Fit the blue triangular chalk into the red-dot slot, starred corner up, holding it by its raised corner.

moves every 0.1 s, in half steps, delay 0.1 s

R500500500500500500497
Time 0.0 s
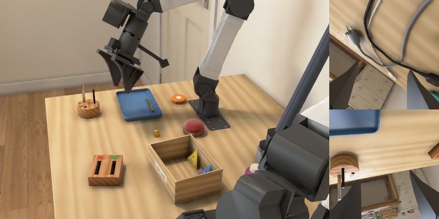C529 R466627506457582461556490418075 L514628350442581507548540422075

R504498495500502500500
R507492488497506500493
R518484473494514498500
R531478456490520497488
R548472434485530493500
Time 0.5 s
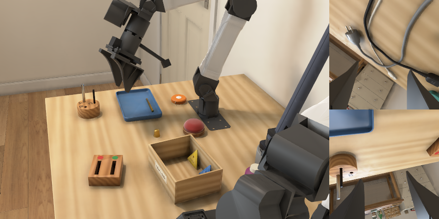C529 R467625503456581461552487415055 L514628350442581507548540422075

R562470416481538488489
R571474403480544480500
R578480398478548473488
R583488395481548465500
R585490396485548461487
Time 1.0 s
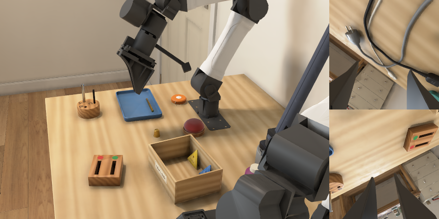C529 R481619484455581463523470407030 L514628350442581507548540422075

R586494394493548457500
R583500398500546454500
R579510404507544455500
R573514415514542455500
R568516424521538456500
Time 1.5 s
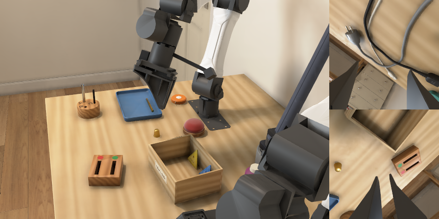C529 R498620462472592473480467408017 L514628350442581507548540422075

R562520432524534458500
R556524440529532462500
R550528445531530463500
R544530448532528464500
R541532453533528467500
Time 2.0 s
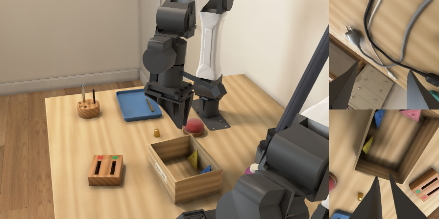C529 R510624449497600495451494413017 L514628350442581507548540422075

R533536460530526470500
R528538466527522475500
R519540475520516480500
R515540481514510485500
R510534490509506492500
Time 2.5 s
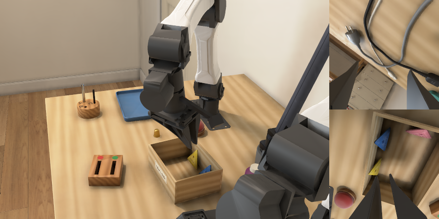C529 R516632441517598514440521423017 L514628350442581507548540422075

R505526494
R502518497
hold
hold
hold
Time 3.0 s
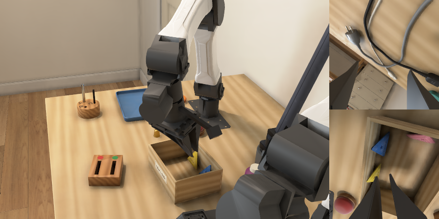C529 R517636441519597516439524425017 L514628350442581507548540422075

R507510500501500496500
R510516503
R515524504500496493500
R514532505499494492500
R516536505499494492500
R519538505500496493500
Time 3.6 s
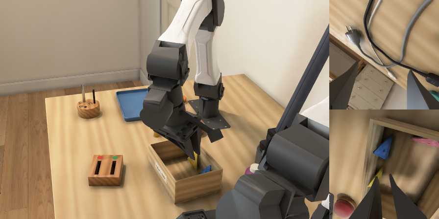C529 R518639441522596516440526424017 L514628350442581507548540422075

R513538503501498496500
R509538502
R507536500
R507530500
R507524500
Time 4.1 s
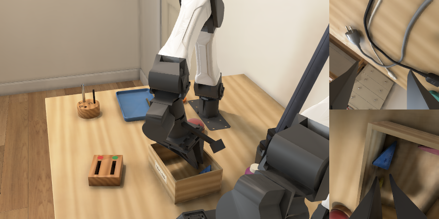C529 R521647442524596516443528423017 L514628350442581507548540422075

R506516499
hold
R503506500
hold
hold
R513504490
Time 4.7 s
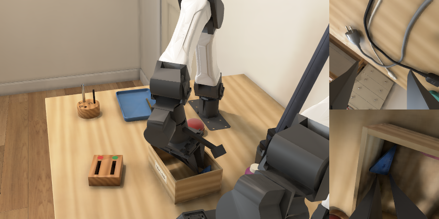C529 R521649441524596516443527423017 L514628350442581507548540422075

R520502480
R519500475
R513498477
R503496482
R494492485
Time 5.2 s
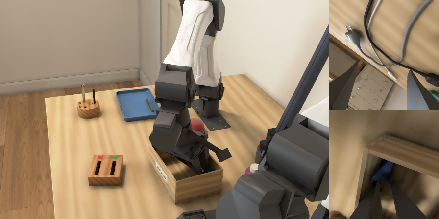C529 R524649438524596516443528423017 L514628350442581507548540422075

R488492486
R488492486
hold
R497496490
R504496491
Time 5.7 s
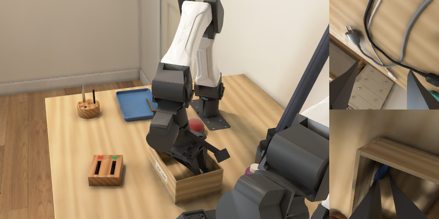C529 R522648436524596516443528423017 L514628350442581507548540422075

R507496488
R507494488
R510494487
hold
R505498494
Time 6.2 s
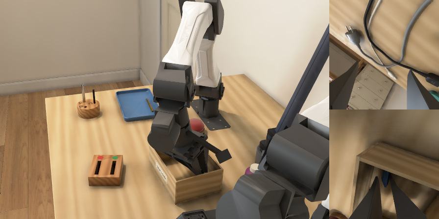C529 R523647434524596516443528423017 L514628350442581507548540422075

hold
hold
R503500500501500498497
hold
R504500498500500500497
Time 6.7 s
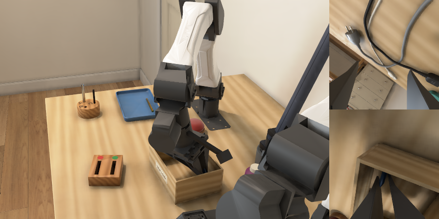C529 R523647433524596516443528423014 L514628350442581507548540422075

hold
R502500497500500500497
hold
R499500494497500500497
hold
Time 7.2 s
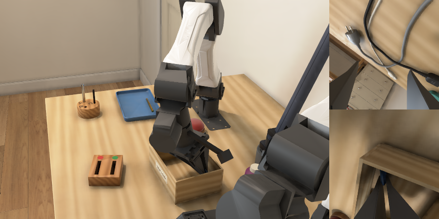C529 R524646434525595517443529423006 L514628350442581507548540422075

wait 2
R498494496
R495486496497500500507
R494464498
R490442500
R483420502496498502500
R478412503491494506500
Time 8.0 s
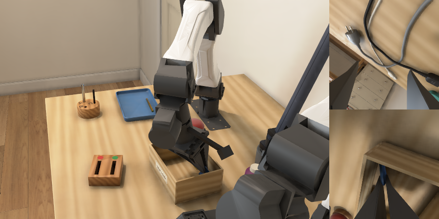C529 R523642434525595517443528423006 L514628350442581507548540422075

R474420505483486512500
R471436505477478517500
R467454507470468523500
R464462505464462528500
R460470507461456531500
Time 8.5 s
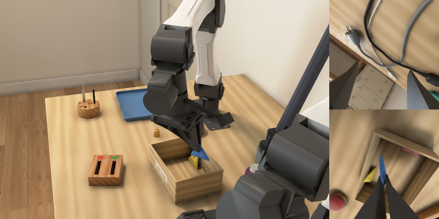C529 R517628434515599507451513414006 L514628350442581507548540422075

R457474507463452535500
R452478506466446534500
R450480507469442537500
R443482509471438538500
R439484511475436539500
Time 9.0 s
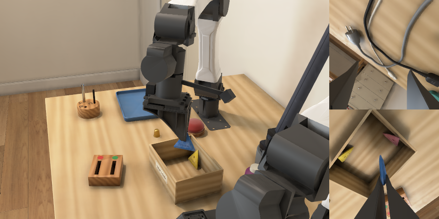C529 R508623435493598482486481403006 L514628350442581507548540422075

R433488509482434539500
R428494508488432539500
R425500506495430536500
R422504506502428534500
R420510506508426532500
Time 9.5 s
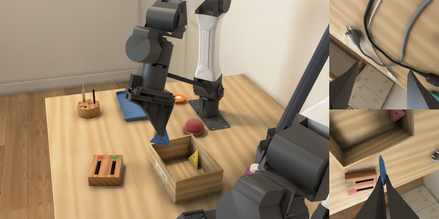C529 R494621437481591463540472412006 L514628350442581507548540422075

R415516503514426528500
R412520500519426522500
R410524499524426518500
R413526502529428512500
R419530504534428508500
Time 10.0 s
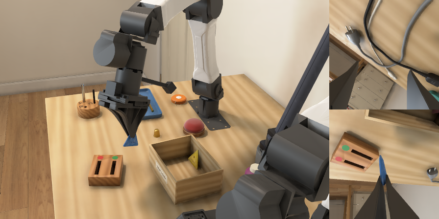C529 R476624438484592463583492445006 L514628350442581507548540422075

R428534508537432501500
R437540510539436495500
R450544512538448494500
R461546511533458493500
R476542509526472492500
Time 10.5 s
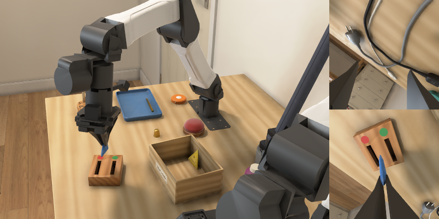C529 R462631439497599483600502491006 L514628350442581507548540422075

R486538505519484495500
R490530503512494497500
R493520502
R496512499
hold
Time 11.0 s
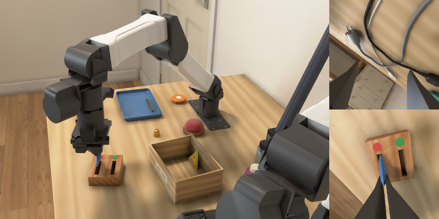C529 R459638440501600497600499503006 L514628350442581507548540422075

hold
R497510498503496500500
R498514493503494500500
R500516490500494500500
R503512490500494500500
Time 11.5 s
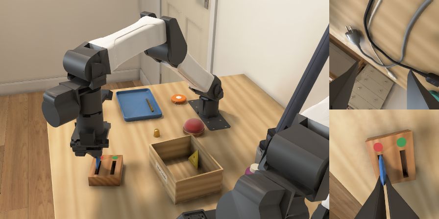C529 R458640439502600497600498505006 L514628350442581507548540422075

hold
R501508496
hold
hold
R500504497500496500500
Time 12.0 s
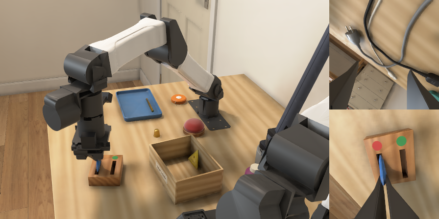C529 R459641438502600497600498507006 L514628350442581507548540422075

R497506498
R498512499
R500514497500496500500
R501520498
R501524498
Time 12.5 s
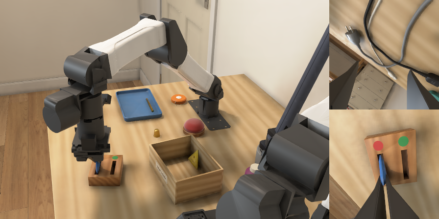C529 R458642438502600497600498508006 L514628350442581507548540422075

R501524498
R501522498
R498518499
R500512500
R501512498
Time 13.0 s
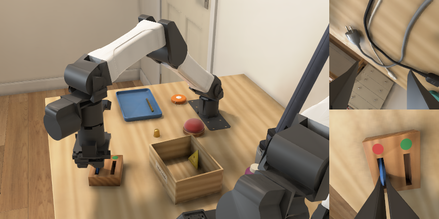C529 R458646438502600497600498508006 L514628350442581507548540422075

hold
hold
R500512500500500500518
hold
hold
hold
